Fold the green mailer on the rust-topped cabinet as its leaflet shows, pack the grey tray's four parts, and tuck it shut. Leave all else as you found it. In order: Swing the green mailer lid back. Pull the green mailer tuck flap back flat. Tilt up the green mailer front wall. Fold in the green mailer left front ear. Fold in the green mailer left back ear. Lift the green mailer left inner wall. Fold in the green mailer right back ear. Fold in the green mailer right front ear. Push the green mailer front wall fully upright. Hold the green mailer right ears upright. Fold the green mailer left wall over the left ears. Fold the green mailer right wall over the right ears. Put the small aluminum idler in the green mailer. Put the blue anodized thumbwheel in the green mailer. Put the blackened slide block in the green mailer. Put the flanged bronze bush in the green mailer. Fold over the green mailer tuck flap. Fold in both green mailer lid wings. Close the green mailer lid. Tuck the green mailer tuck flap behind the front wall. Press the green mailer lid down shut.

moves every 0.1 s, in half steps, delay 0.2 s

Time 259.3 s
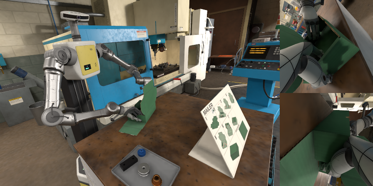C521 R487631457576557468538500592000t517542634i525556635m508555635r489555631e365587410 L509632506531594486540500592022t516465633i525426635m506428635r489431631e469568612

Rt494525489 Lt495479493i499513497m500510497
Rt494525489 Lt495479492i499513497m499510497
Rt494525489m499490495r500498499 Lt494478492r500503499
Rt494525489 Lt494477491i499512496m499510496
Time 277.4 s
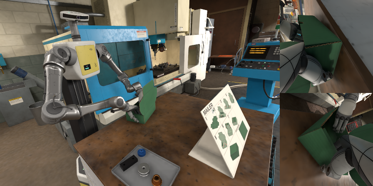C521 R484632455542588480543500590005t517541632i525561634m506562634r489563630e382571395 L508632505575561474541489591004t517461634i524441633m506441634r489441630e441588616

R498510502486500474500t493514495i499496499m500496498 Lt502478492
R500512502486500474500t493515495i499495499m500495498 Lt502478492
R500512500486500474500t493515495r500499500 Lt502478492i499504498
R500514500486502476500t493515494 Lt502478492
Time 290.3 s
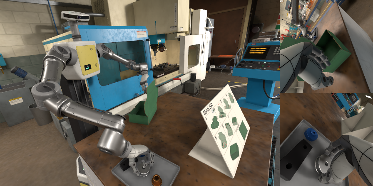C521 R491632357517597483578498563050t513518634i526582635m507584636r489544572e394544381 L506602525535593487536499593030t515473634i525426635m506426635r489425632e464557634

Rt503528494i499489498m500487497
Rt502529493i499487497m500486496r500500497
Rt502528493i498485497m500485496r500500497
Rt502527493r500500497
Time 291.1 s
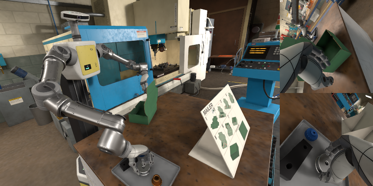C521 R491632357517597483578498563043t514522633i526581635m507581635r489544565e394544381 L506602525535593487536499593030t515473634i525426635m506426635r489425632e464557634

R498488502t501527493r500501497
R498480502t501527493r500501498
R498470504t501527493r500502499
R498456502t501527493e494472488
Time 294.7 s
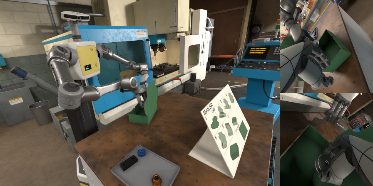C521 R498607471522597490546498589043t514522634i527580635m507581635r489547560e411549392 L506602526535593487536499593030t515473634i525426635m506426635r489425632e464557634

R522568556t500526493
R508590526500500498500t500526493
R498586504t500526493
R494560496t500526493
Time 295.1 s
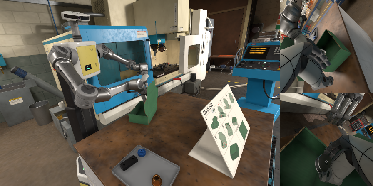C521 R506618486522597491544498590043t514522634i527580635m507581635r489547560e422557405 L506602526535593487536499593030t515473634i525426635m506426635r489425632e464557634

R496536496t500526493
R496526498t500526493
R498520498t500526493
Rt500526493
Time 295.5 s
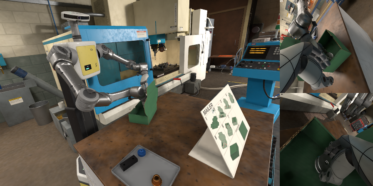C521 R506630485522597492544498590043t514522634i527580635m507581635r489547560e420564410 L506602526535593487536499593030t515473634i525426635m506426635r489425632e464557634

Rt500526493
R496500498t500526493m500486495
Rt500526493
Rt500526493
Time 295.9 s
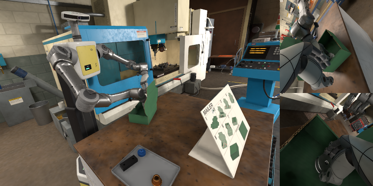C521 R506632485523597492544498590043t514522633i527580635m507581635r489547560e420565411 L506602526535593487536499593030t515473634i525426635m506426635r489425632e464557634

Rt500521495i498488498m499489496
Rt500508499i499496500m500496499
Rt500499500i500501500m500501500
hold
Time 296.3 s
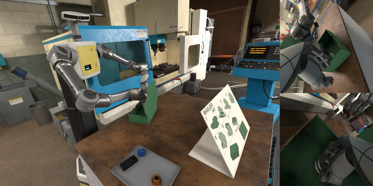C521 R506632485523597492544497590043t514522633i527580635m507581635r489547560e420565411 L506602526535593487536499593030t515473634i525426635m506426635r489425632e464557634

hold
Rt500500499i500501500m500501500
Rt500498500i500502500m500502500
Rt499493500i500507500m500506499r500499503
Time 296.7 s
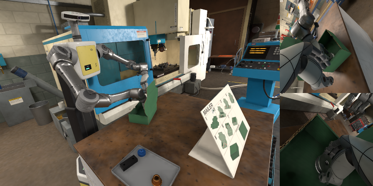C521 R506632485522597492544498590047t514519634i527582635m507583636r489547560e420565411 L506602526535593487536499593030t515473634i525426635m506426635r489425632e464557634

Rt498489500i499511500m500510499r500499505
Ri499507500r500499506
Rt499496500m500503500r500499505
Rt500500501m500500501r500498505
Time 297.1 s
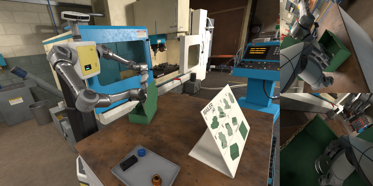C521 R506632485523597491544498590065t512511633i527592635m507591635r489546564e420565411 L506602526535593487536499593030t515473634i525426635m506426635r489425632e464557634

Rr500498504
hold
R498494500
R498472500
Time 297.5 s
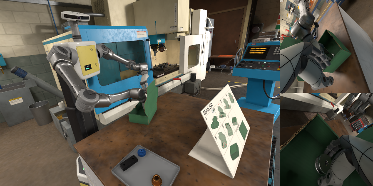C521 R506632485523597491544498590067t512509634i526592635m507593636r489544571e420565411 L506602526535593487536499593030t515473634i525426635m506426635r489425632e464557634

R498446498
R498420498
R496406498
R482408478
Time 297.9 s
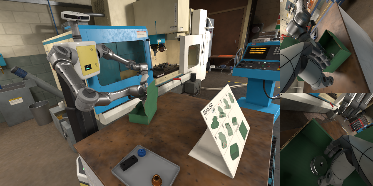C521 R506627485523597491544498590067t512510634i526592635m507593636r489543571e420563409 L506602526535593487536499593030t515473634i525426635m506426635r489425632e464557634

R468420454500502500500
R454452430502514500500
R449480416502528500500
R445498412504538502500
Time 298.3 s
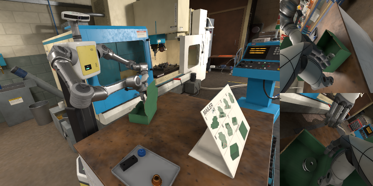C521 R502607479523597491546497589067t512510634i526592635m507593636r489543571e419554400 L506602526535593487536499593030t515473634i525426635m506426635r489425632e464557634

R445500412504540500500
R445502412504540500500
R445502412502540500500
R445502412502540500500
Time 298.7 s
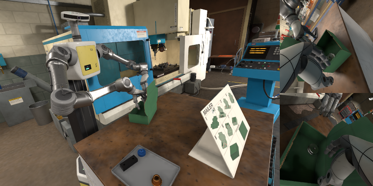C521 R493606463521597489565495576067t512510634i526592635m507593636r489543571e401556390 L506602525535593487536499593030t515473634i525426635m506426635r489425632e464557634

R447502412502540500500
R449502414502540500500e418498483
R457502416502542500500e426498490
R476502426502540500500e452506500
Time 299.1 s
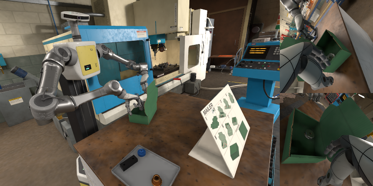C521 R480606442517597485586493551067t512510634i526592635m507593636r489543571e382558385 L506602525535593487536499593030t515473634i525426635m506426635r489425632e464557634

R500502436502540500500e478516508
R514500440502540498500e496520512
R518500442502542498500
R516500442502542500500
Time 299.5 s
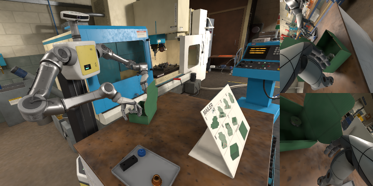C521 R477606428513598484596492528067t512510634i526592635m507593636r489543571e370559384 L506602525535593487536499593030t515473634i525426635m506426635r489425632e464557634

R514500442502540500500
R514500442502540498500
R514500440502540498500
R514500444502540500500
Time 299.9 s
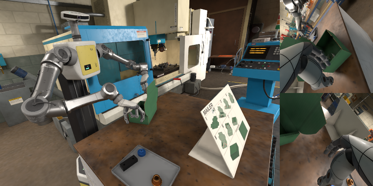C521 R480606416509598483600491499067t512510634i526592635m507593636r489543571e371562386 L506602525535593487536499593030t515473634i525426635m506426635r489425632e464557634

R512500448502540500500
R510502456502540498500
R508502464502540498500
R506502468502542500500e532518520
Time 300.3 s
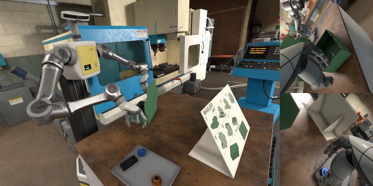C521 R483606404504599484595491471067t512510634i526592635m507593636r489543571e374566389 L506602525535593487536499593030t515473634i525426635m506426635r489425632e464557634

R506502470502542500500
R506502470502540500500
R506502470502540500500
R506500468502540500500
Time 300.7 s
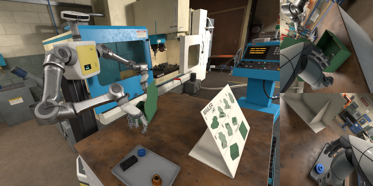C521 R485607396500599486580492441067t512510634i526592635m507593636r489543571e379570393 L506602525535593487536499593030t515473634i525426635m506426635r489425632e464557634

R506500470502540500500
R506500468502540500500
R506502468502540500500
R506502470502540500500e542500516
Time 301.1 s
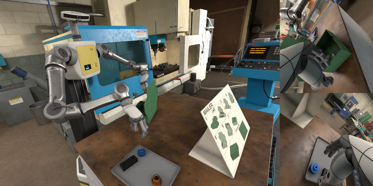C521 R487607389497599489560493420067t512510634i526592635m507593636r489543571e385573398 L506602525535593487536499593030t515473634i525426635m506426635r489425632e464557634

R504506470502538500500
R504534478502528500500
R500566490500514500500
R498556498
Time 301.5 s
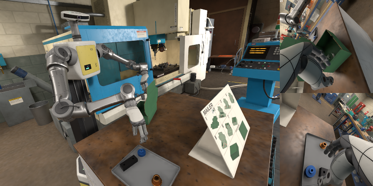C521 R488608383495600493536495407067t512510634i526592635m507593636r489543571e393574401 L506602525535593487536499593030t515473634i525426635m506426635r489425632e464557634

R498524500500502498500
hold
hold
hold
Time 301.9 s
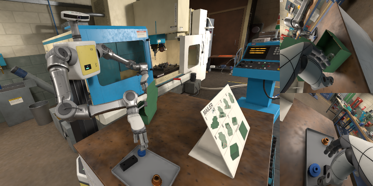C521 R489617382495600494532496405067t512510634i526592635m507593636r489543571e394577405 L506602525535593487536499593030t515473634i525426635m506426635r489425632e464557634

hold
R496500500
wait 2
R498498500
hold
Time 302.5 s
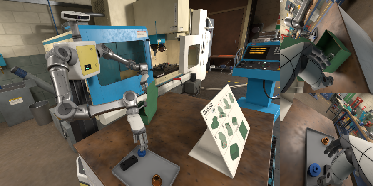C521 R488618382495600493532495405067t512510634i526592635m507593636r489543571e394577405 L506602525535593487536499593030t515473634i525426635m506426635r489425632e464557634

hold
R500536498498498500500t500502500i499495501m500497500
R500570498t501503500m500495500
R498572498t501503500e504512514
R498550500500500500500i500499500
R498526500t500510499i500495499m500495499r500500498
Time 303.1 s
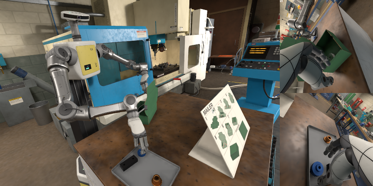C521 R489625381494600493532495406062t512511634i525589636m507590636r489543571e394578407 L506602526535593487536499593030t515473634i525426635m506426635r489425632e464557634

Rt500500499i500500499m500500499r500500501
Rt500499500i500502500m500501500r500500501
hold
hold
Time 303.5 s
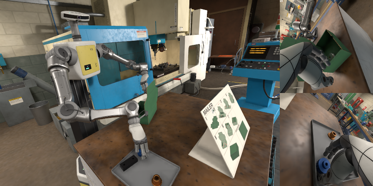C521 R489632381494600493533495406052t513517634i525585635m507585635r489543570e394579408 L506602525535593487536499593030t515473634i525426635m506426635r489425632e464557634

Rt500502500i500498500m500498500
Rt501505500i500495500m500495500
Ri500495500m500495500
Rt501505500i500495500m500495500
Rt501504500i500495500m500495500
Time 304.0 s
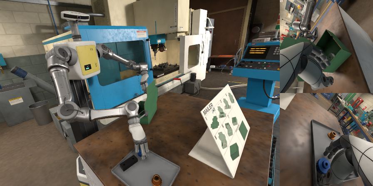C521 R489632381494600493533495406056t513515634i525587635m507586635r489543571e394579408 L506602526535593487536499593030t515473634i525426635m506426635r489425632e464557634

Rt501504500i500495500m500495500
Rt501504500i500495500m500495500
Rt501504500i500495500m500495500
Rt500499500i500495500m500499500
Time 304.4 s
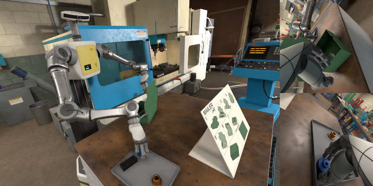C521 R489632381494600493533495406044t514520634i525580636m507579635r489543571e394579408 L506602526535593487536499593030t515473634i525426635m506426635r489425632e464557634

Rt500505499i500498499m500498499
Rt501516497i499494498m500493497r500500498
Rt502527494i499489497m499488496r500500497
Rt503529492i499487497m499487496r500500497
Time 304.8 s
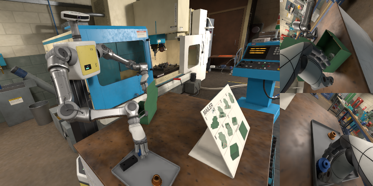C521 R489632381494600493533495406040t514520634i526575636m507576635r489543571e394579408 L506602525535593487536499593030t515473634i525426635m506426635r489425632e464557634

Rt503529492i498486496m499486495r500500497
Rt502528492i498485496r500500497
Rt502528492r500500497
Rt502528492r500501497
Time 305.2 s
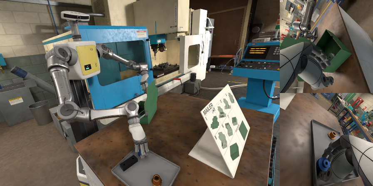C521 R489632381494600493533495406036t514524634i526575635m506575635r489544568e394579408 L506602525535593487536499593030t515473634i525426635m506426635r489425632e464557634

Rt502528492r500501497
R498492502t502528492r500501497
R498484502t502528492r500501497
R498474500t502528492
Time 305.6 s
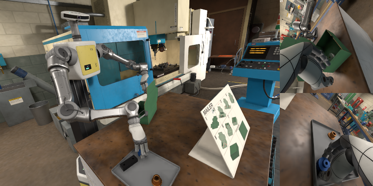C521 R489632381494600493533495406035t514524634i527575635m506575635r489544564e394579408 L506602525535593487536499593030t515473634i525426635m506426635r489425632e464557634

R498464500t502528492r500501499
R498448500t502528492r500501499
R498440500t502528492i497485496
R498458502t502528492
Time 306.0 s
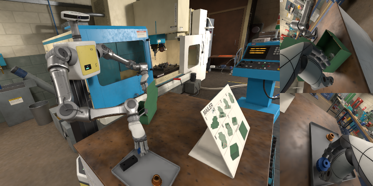C521 R489627381494600493532495406035t514523634i527575635m506575635r489546561e393579407 L506602525535593487536499593030t515473634i525426635m506426635r489425632e464557634

Rt502528492m501487496
R500496500t502528492
Rt502528492
R498498500t502528492
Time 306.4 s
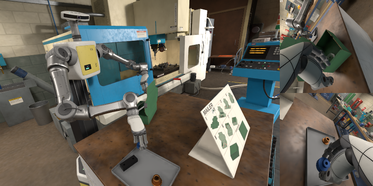C521 R489619382495600493533495406035t514523634i526575635m506575635r489546560e394577405 L506602526535593487536499593030t515473634i525426635m506426635r489425632e464557634

Rt502528492
Rt502528492
R496498502t502528492
Rt502528492
Rt502528492
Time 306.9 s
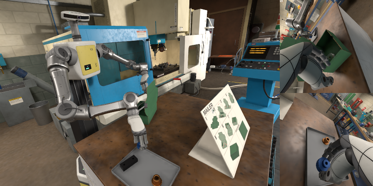C521 R489619381494600493532495406036t514523634i526575635m507575635r489546560e394577405 L506602525535593487536499593030t515473634i525426635m506426635r489425632e464557634

Rt502528492
Rt502528492
R496476508500492500500t502528492
R492436524500476500500t502528492e486480472
R488426536500466500500t502528492e476476466
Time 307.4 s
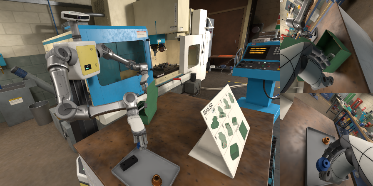C521 R489619382494600493533495406036t514523634i526575635m507575635r489546560e394577405 L506602525535593487536499593030t515473634i525426635m506426635r489425632e464557634

R488450540500462500500t502528492
R488480540500462500500t501528492
R488492540502462500500t501528492
R490496540502462500500t501528492
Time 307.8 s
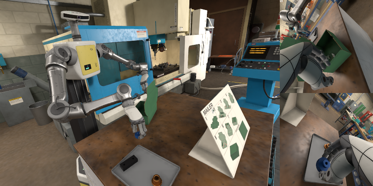C521 R487608389496600491555494416036t514523634i526575635m507575635r489546560e389574400 L506602526535593487536499593030t515473634i525426635m506426635r489425632e464557634

R488496542502460500500t501528492
R488496542502460500500t501528492
R488494540500462500500t501528492e476484480
R486496544500462500500t501528492
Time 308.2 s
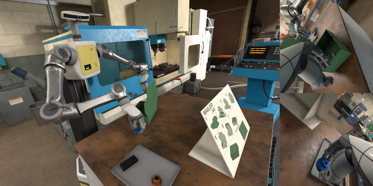C521 R485607397499600491576495435036t514523634i526575635m507575635r489546560e382573396 L506602525535593487536499593030t515473634i525426635m506426635r489425632e464557634

R484496554502462500500t501528492
R482498562502462500500t501528492
R480498568502462500500t501528492
R478498572502460500500t501528492
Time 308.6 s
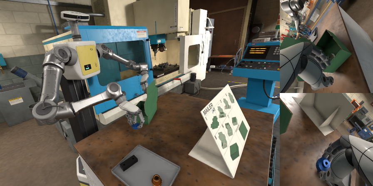C521 R482606407501600490591495458036t514523634i526575635m507575635r489546560e376570393 L506602525535593487536499593030t515473634i525426635m506426635r489425632e464557634

R478498572502460500500t501528492
R478500572502462500500t501528492
R478500572502462500500t501528492
R483500578502462500500t501528492e510492494
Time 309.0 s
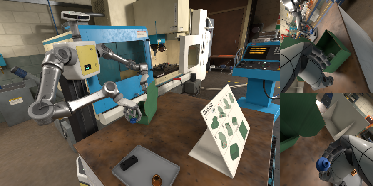C521 R479606420503600491598495482036t514523634i526575635m507575635r489546560e372569391 L506602525535593487536499593030t515473634i525426635m506426635r489425632e464557634

R497500586502464500500t501528492e530498502
R513500594502466502500t501528492
R525500602502468502500t501528492
R529500604500468500500t501528492
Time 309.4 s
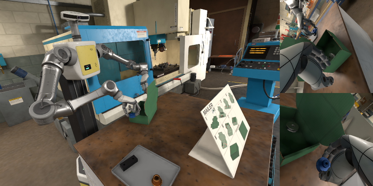C521 R476607436506600492599495509036t514523634i526575635m507575635r489546560e373568391 L506602525535593487536499593030t515473634i525426635m506426635r489425632e464557634

R529500604500468500500t501528492
R529500604502468500500t501528492
R529500604502468500500t501528492
R529500604502468498500t501528492
